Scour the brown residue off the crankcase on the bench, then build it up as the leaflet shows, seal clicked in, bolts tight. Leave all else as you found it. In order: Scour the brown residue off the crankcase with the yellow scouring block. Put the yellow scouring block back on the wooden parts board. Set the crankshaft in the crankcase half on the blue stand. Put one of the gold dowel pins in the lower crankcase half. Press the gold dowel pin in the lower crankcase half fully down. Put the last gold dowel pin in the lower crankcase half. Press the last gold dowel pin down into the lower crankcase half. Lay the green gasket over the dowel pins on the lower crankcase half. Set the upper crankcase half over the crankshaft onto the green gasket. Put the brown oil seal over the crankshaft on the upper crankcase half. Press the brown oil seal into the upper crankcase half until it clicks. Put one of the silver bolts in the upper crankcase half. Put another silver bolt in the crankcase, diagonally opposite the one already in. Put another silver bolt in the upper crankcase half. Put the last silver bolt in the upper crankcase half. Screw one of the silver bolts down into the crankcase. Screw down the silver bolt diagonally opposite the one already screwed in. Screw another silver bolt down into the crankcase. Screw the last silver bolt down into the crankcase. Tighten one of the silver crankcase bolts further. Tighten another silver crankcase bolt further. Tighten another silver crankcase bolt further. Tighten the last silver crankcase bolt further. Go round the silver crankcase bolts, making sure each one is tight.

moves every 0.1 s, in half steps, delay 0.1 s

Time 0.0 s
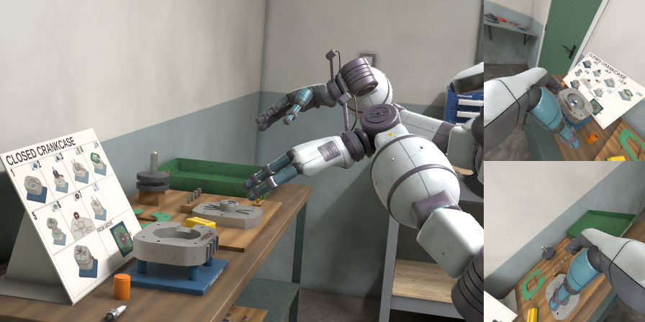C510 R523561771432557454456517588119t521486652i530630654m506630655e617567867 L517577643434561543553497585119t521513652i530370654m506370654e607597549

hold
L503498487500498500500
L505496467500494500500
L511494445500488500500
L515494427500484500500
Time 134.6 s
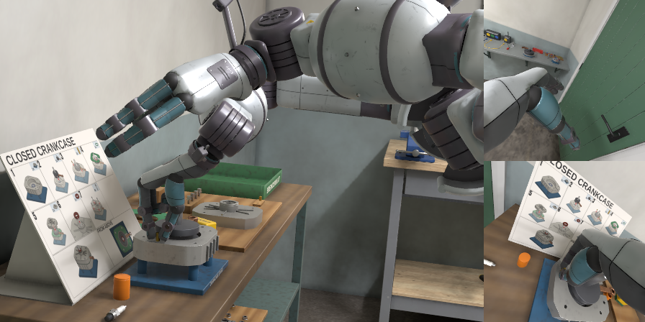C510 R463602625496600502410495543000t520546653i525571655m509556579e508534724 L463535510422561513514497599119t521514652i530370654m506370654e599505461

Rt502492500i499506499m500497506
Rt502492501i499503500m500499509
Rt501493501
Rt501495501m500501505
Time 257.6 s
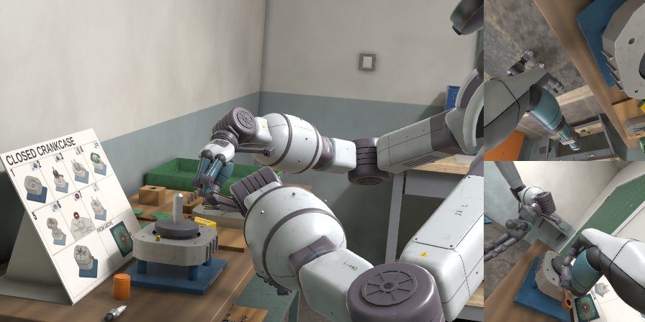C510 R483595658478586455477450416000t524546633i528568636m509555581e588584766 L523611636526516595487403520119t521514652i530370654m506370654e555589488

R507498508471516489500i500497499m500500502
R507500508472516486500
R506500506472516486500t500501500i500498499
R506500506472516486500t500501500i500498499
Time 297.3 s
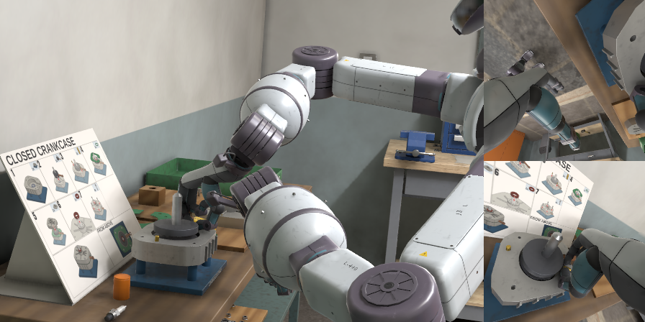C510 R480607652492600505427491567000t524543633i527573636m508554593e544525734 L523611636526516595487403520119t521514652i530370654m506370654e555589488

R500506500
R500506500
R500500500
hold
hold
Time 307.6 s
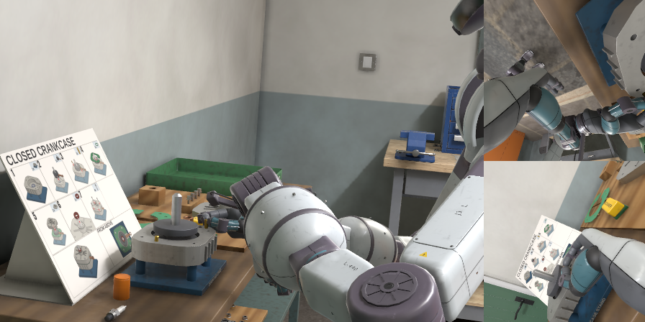C510 R485605653424491436435510576000t524546633i527569636m509555580e629637734 L523611636526516595487403520119t521514652i530370654m506370654e555589488

Rt500494500i499506500m500499507
Rt500494500i499506499m500500507
Rt500496500m500500507
Rm500500506
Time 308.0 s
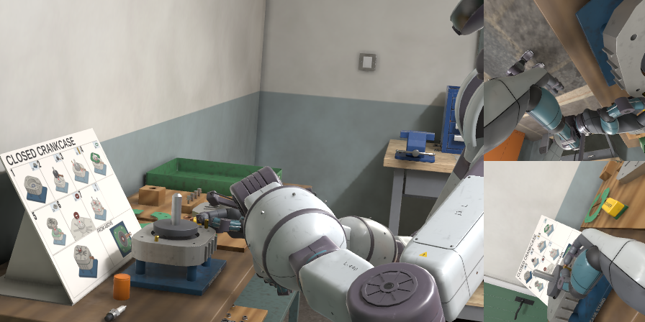C510 R485605653424491436435510576005t524540633i526576636m509555587e629637734 L523611636526516595487403520119t521514652i530370654m506370654e555589488

hold
hold
Rm500500501
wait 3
R501492502e503504494
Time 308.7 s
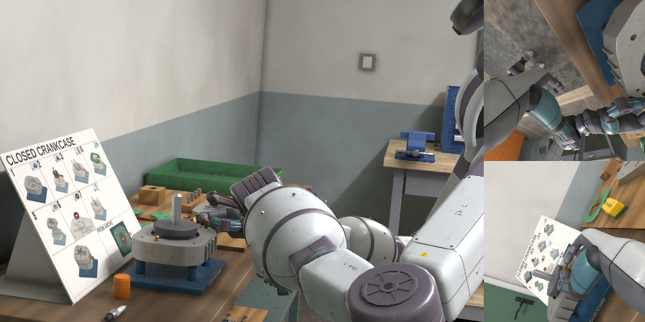C510 R485605653424491436435510576006t524539633i526577635m509554592e629637734 L523611636526516595487403520119t521514652i530370654m506370654e555589488

R504484503e506506490
R504480503e506506490
R505480502e504506491
R504482503503500498500e501502497
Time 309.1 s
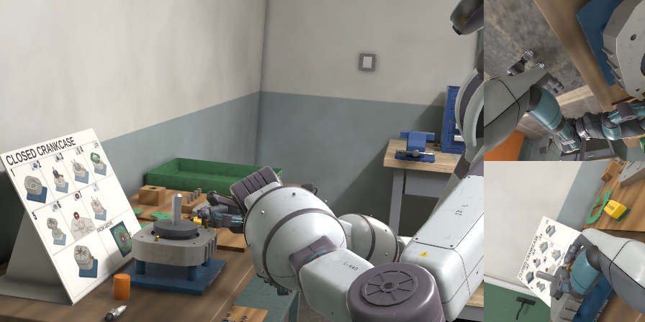C510 R485602653424491436435510576006t524539633i526577635m509554592e630638733 L523611636526516595487403520119t521514652i530370654m506370654e555589488

R502486503506500494500e495498503
R502486503510498492500e490492510
R502488503513498490500e480482525
R502484503517496489500e471470539
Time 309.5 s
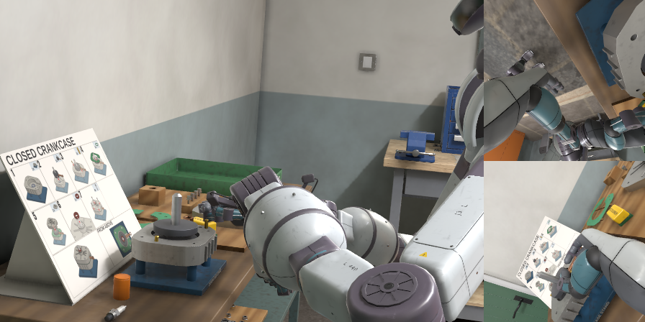C510 R486599654424497435435509576006t524539633i526577635m509554592e629638733 L523611636526516595487403520119t521514652i530370654m506370654e555590488

R501484502516496487500e465462545
R501486502517496486500
R501488502519496485500
R501490502523496483500
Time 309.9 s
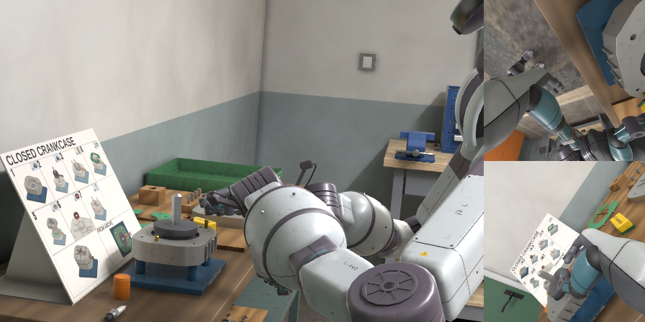C510 R486596654426512434434506575006t524539633i526577635m509554592e623631741 L523611636526516595487403520119t521514652i530370654m506370654e555589488

R500490500523496480500
R500490500527496478500e439448539
R497490499529494477500
R497490499530494476500
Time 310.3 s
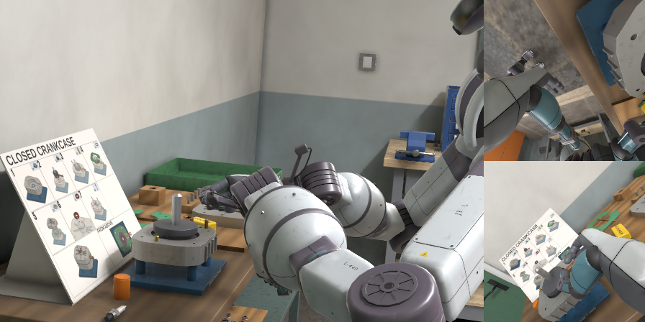C510 R486596655430533436433503575006t524539633i526577635m509554592e613623748 L523611636526516595487403520119t521514652i530370654m506370654e555589488

R497488499529494475500
R500490500529494475500e434448514
R500490500529494475500e434448509
R497492499530494476500e433450503
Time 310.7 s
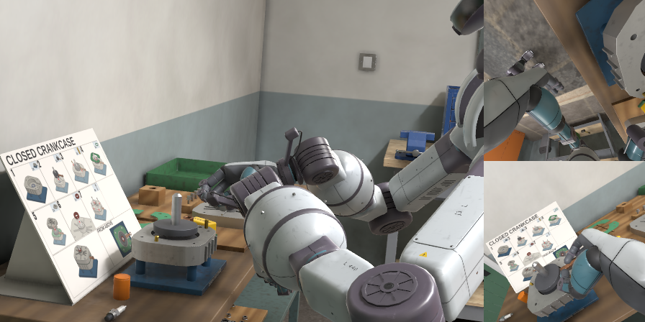C510 R487595655440556443431499572006t524539633i526577635m509554592e600613752 L523611636526516595487403519119t521514652i530370654m506370654e555590488

R497490499530494476500e432454497
R497492499530494476500e432454492
R498490497528494476500e432452490
R498492497528494476500e432440492
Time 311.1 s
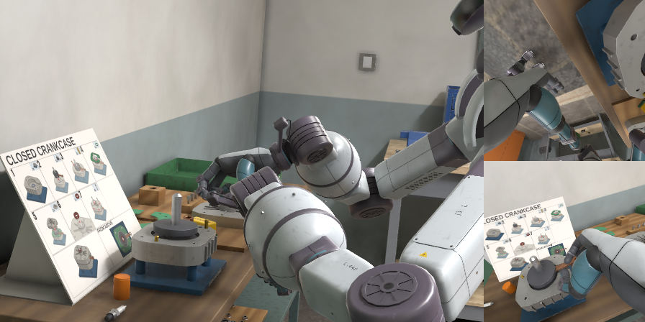C510 R487594655453575454428496569006t524539633i526577635m509554592e587603752 L523611636526516595487403520119t521514652i530370654m506370654e555590488

R496492497530496476500e432438490
R496492497530496476500e435446481
R496492497530494476500e438454475
R496494497529494475500e442456473
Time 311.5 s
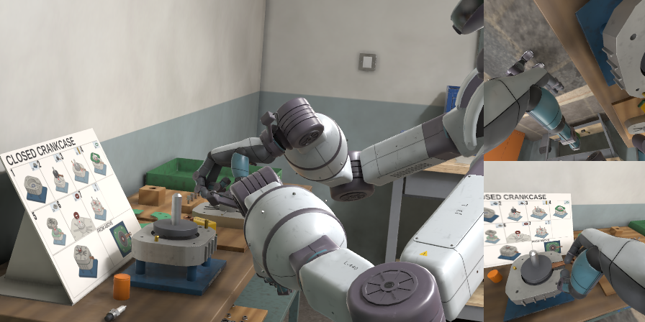C510 R487593655467589470425495566006t524539633i526577635m509554592e574592750 L523611636526516595487403519119t521514652i530370654m506370654e555589488

R496492497529494477500
R497492495529496477500e442438478
R498494497529496477500e443422484
R496494497525496479500e450416489
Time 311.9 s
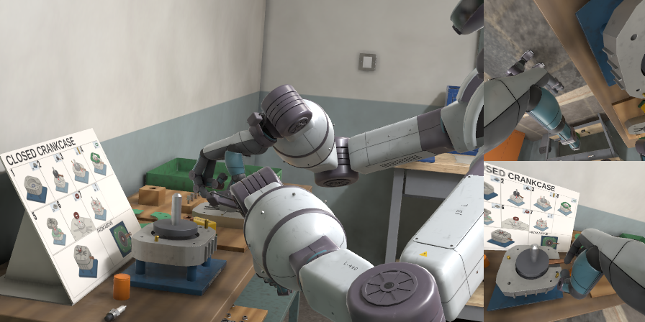C510 R487592656483598488422494562006t524539633i526577635m509554592e563583745 L523611636526516595487403520119t521514652i530370654m506370654e555589488

R497496499522496481500e461424492
R499498498516496487500e471440493
R499498498511498491500e479456496
R500500500506498494500
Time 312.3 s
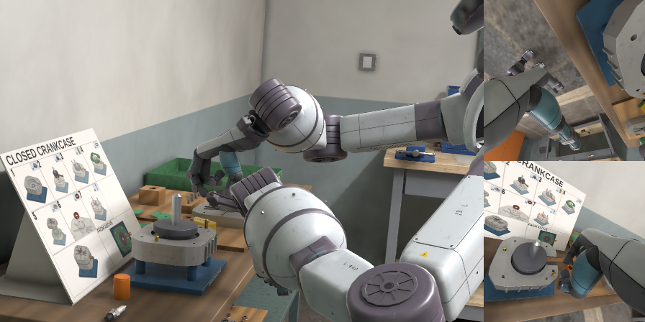C510 R487592656495600501419495559006t524539633i526577635m509554592e554568743 L523611636526516595487403519119t521514652i530370654m506370654e555589488

R500498500
hold
hold
hold
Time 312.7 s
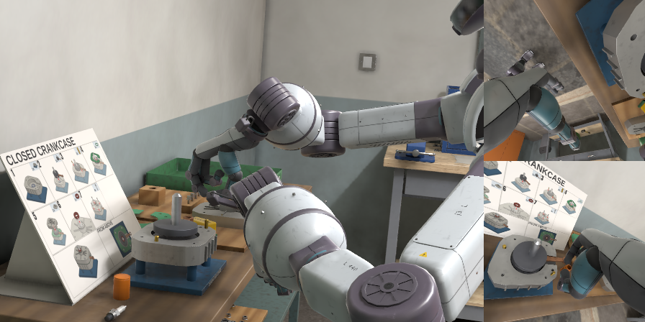C510 R487591656496600503419495559006t524539633i526577635m509554592e553565742 L523611636526516595487403520119t521514652i530370654m506370654e555590488

Rt500499501i499502502
Rt500492509i497512512
Rt500476519i495531519
Rt502457518i496544515
Rt499459510i499537505
Rt498472501i500518499
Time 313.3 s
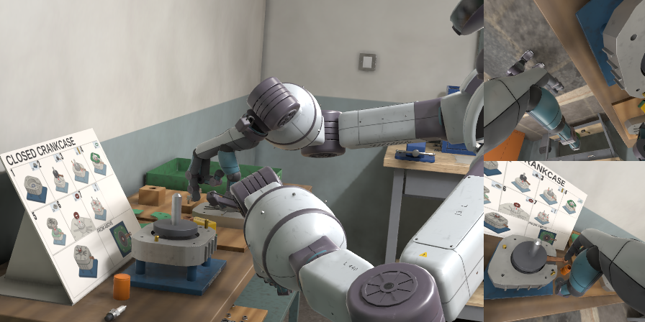C510 R487591656496600503419495559045t524516652i521608655m509554592e553565742 L523611636526516595487403520119t521514652i530370654m506370654e555590488

Rt497487498i501507498
Rt498495498i500503499
hold
Rt499505501i499496501
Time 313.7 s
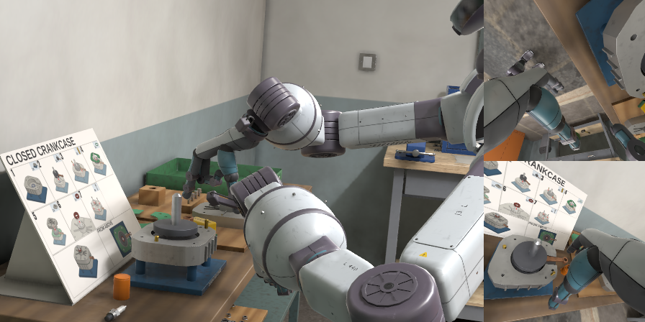C510 R487591656496600503419495559083t522487652i522627654m509554592e553565742 L523611636526516595487403520119t521514652i530370654m506370654e555590488

Rt500509502i500492502
Rt500512501i500489501
Rt500511501i500491500
Rt500508500i500494499
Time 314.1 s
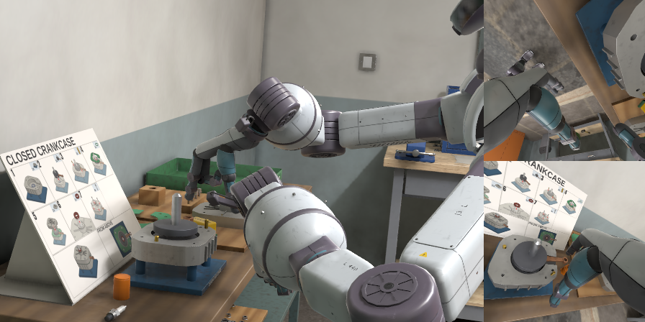C510 R487591656496600503419495559072t522494653i521618656m509554592e553565742 L523611636526516595487403520119t521514652i530370654m506370654e555590488

Ri500494499
Rt500501498i500492500
Rt500504499i500490499
Rt500508500i500489500
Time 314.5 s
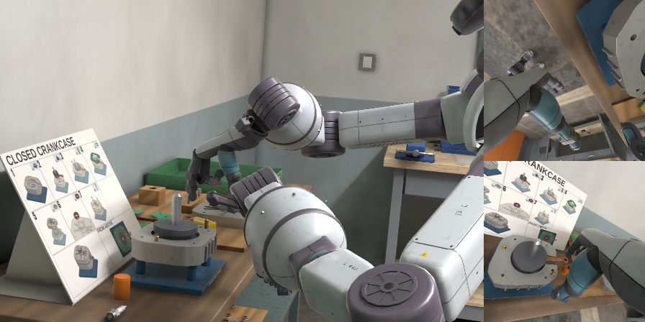C510 R487591656496600503419495559059t522503653i521609655m509554592e553565742 L523611636526516595487403520119t521514652i530370654m506370654e555590488

Rt500510500i500490500
Rt499511500i500490500
Rt500511500i501489500
Rt500511500i501489500
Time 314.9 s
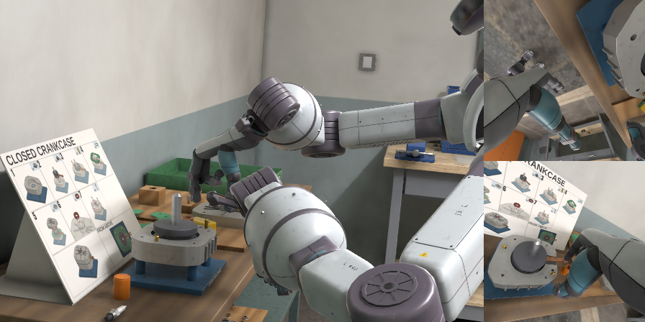C510 R487591656496600503419495559042t522513653i521596655m509554592e553565742 L523611636526516595487403520119t521514652i530370654m506370654e555590488

Rt500510500i501489500
Rt500510500i501489500
Rt500510500i501490500
Rt500510500i501495500
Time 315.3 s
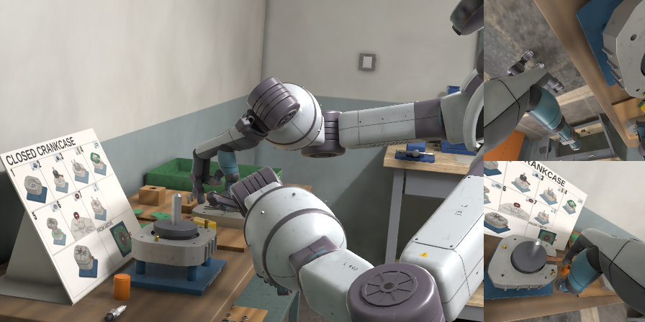C510 R487591656496600503419495559023t521525653i523583655m509554592e553565742 L523611636526516595487403520119t521514652i530370654m506370654e555590488

Rt500511500i500497500
Rt500501500i500497500
Rt500503499i501493499m500500497
Rt500502500i500499500m500500501
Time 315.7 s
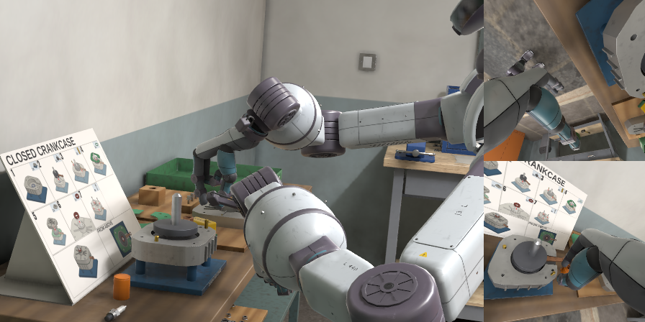C510 R487591656496600503419495559009t522536654i524577655m509554592e553565742 L523611636526516595487403520119t521514652i530370654m506370654e555590488

Rt500501500m500500501
Rt500504499i500499499m499500500
Rt500501500i500502500m500500501
Rt500501500i500501500
Rt500503500i500498500m500500499
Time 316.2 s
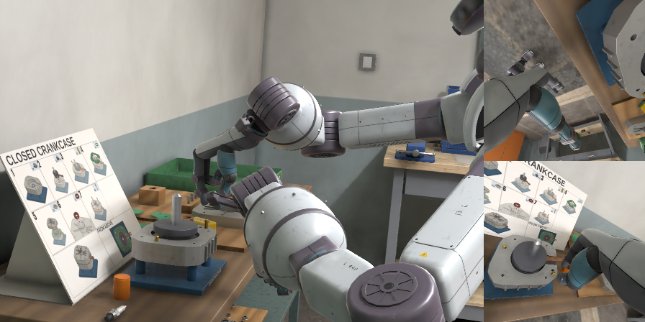C510 R487591656496600503419495559005t522539653i524574654m508554593e553565742 L523611636526516595487403520119t521514652i530370654m506370654e555590488

Rt500505499i500495499m500499496
hold
Rt499499501i499504501m500500502
R500502500m500500503
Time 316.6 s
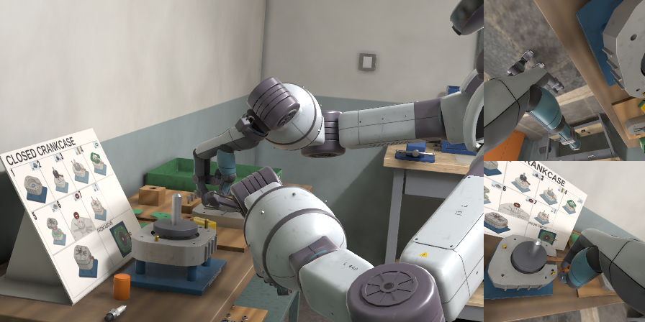C510 R487591656496600503419495559000t522543652i524570654m508553590e553565742 L523611636526516595487403520119t521514652i530370654m506370654e555590488

R495512496t500498501i499505501e497486502
R493524492500502500500m500501501e495472503
R493526492e495472503
R494524494e497480502
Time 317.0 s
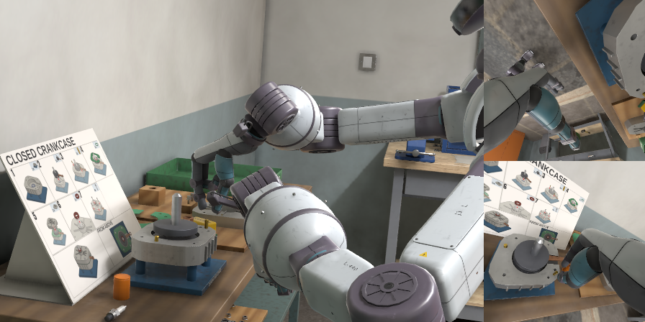C510 R486595655496600503420495559004t521540654i524576655m508554593e552562742 L523611636526516595487403520119t521514652i530370654m506370654e555590488

R498520497e497486504
R499516498e498484505
R500516500e500484504 L500500500
R500514500e500482504
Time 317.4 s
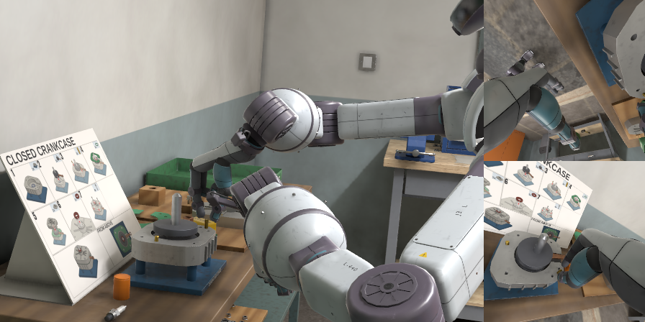C510 R486599654496600503420495559005t521540653i524576655m508555593e552558743 L523611636526516595487403520119t521514652i530370654m506370654e555590488

R500514500e499482503
R500510500e498482505
R498508501e500488504
R501506502
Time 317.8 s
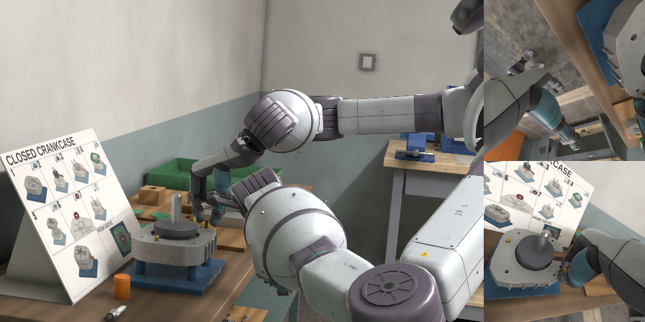C510 R486601654496600503420495559005t521540653i524576655m508555593e551555744 L523611636526516595487403520119t521514652i530370654m506370654e555589488

hold
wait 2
Rt500503500i500498500
Rt500506500i501495500
hold
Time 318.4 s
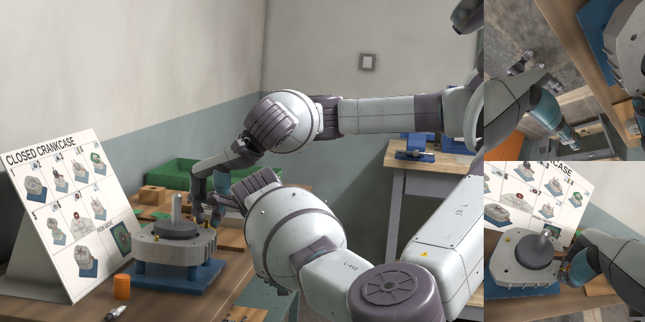C510 R486602654496600503420495559004t521541653i524576655m508555593e552554744 L523611636526516595487403520119t521514652i530370654m506370654e555589488

Rt500505500i501495500
Rt500505500i501495500
Rt500503499i500497499m500500499
Rt501509496i501491496m500500496
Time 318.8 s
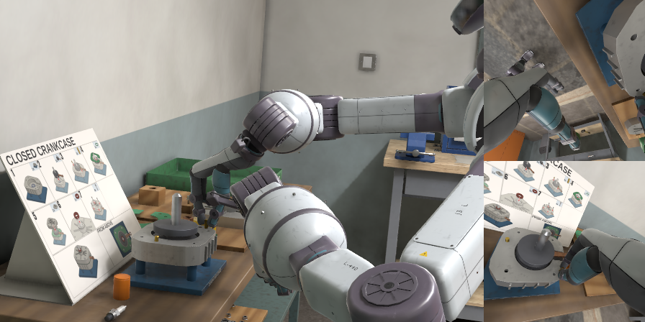C510 R486602655496600503420495559000t522546654i525571656m508555593e552554744 L523611636526516595487403520119t521514652i530370654m506370654e555589488

Rt501515494i502486494
Rt502516494i503485494m500500496
Rm500500496
Rm500500496
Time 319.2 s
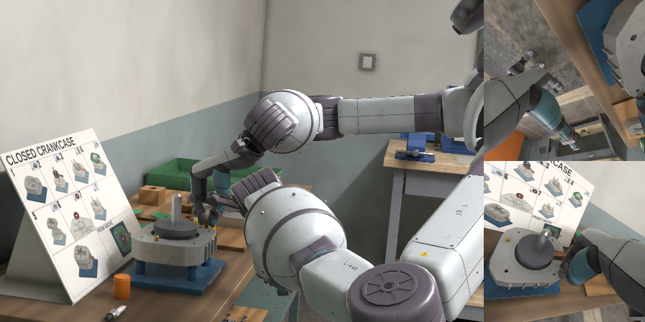C510 R486602655496600503420495559000t521548653i525570654m508555589e552554744 L523611636526516595487403520119t521514652i530370654m506370654e555589488

Rm500500496
Rm500500496
hold
Rm500500496
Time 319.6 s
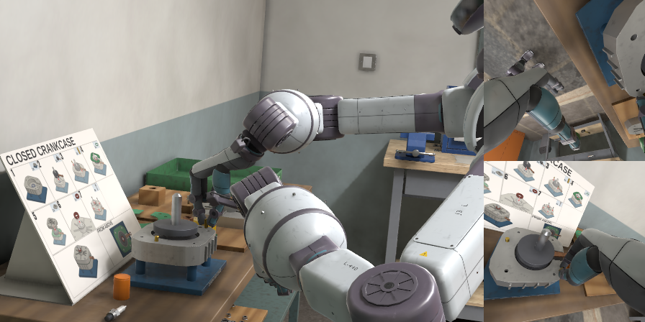C510 R486602655496600503420495559000t521548653i525570654m508555584e552554744 L523611636526516595487403520119t521514652i530370654m506370654e555589488

hold
Rm500501497
R500496500e497480504
R498496501e497472502
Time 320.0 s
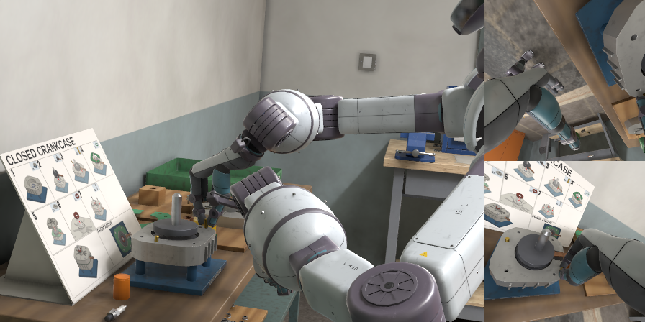C510 R486602655496600503420495559000t521548653i525570654m509555580e552554744 L523611636526516595487403520119t521514652i530370654m506370654e555589488

R493494504e497468504
R491498505e499478503
R490500506e499488503
R490500506
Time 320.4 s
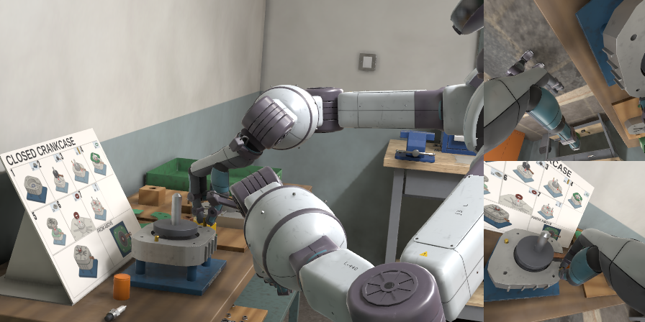C510 R485601655496600503420495559000t521548653i525570654m509556579e551549744 L523611636526516595487403520119t521514652i530370654m506370654e555589488

R490502508
R491500505
hold
hold
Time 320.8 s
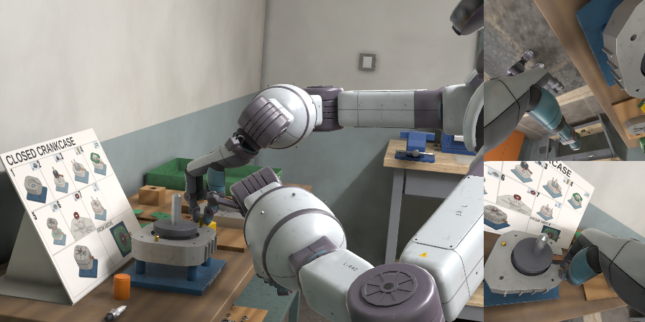C510 R483601656496600503420495559000t521548653i525570654m509556579e551549745 L523611636526516595487403520119t521514652i530370654m506370654e555590488

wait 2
R500502500
R500504500
R500504500
R501504502t503514495m500500499
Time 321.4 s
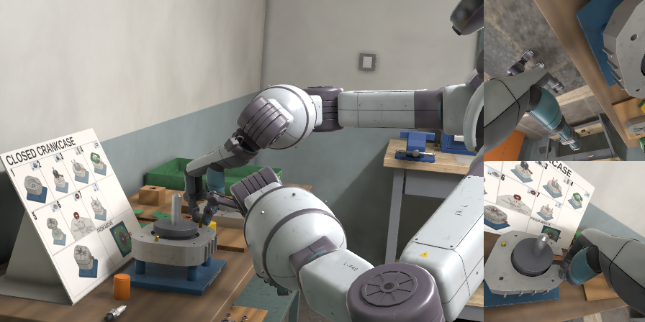C510 R483601656496600503420495559000t521548653i525570654m509556579e551549745 L523611636526516595487403520119t521514652i530370654m506370654e555590488

R501504502
R500504500
R499504498
hold
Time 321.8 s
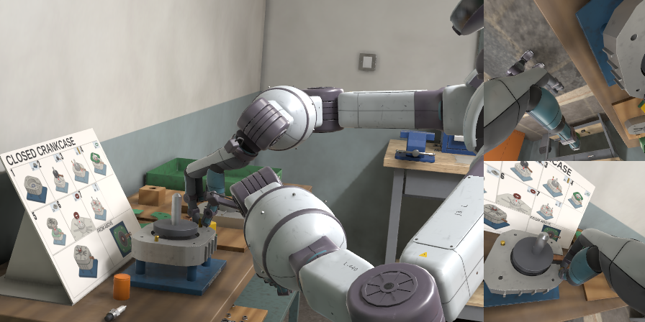C510 R483602656496600503420495559000t522548653i525570654m509556578e551549745 L523611636526516595487403520119t521514652i530370654m506370654e555590488

R500506500
R500500500
hold
hold
hold
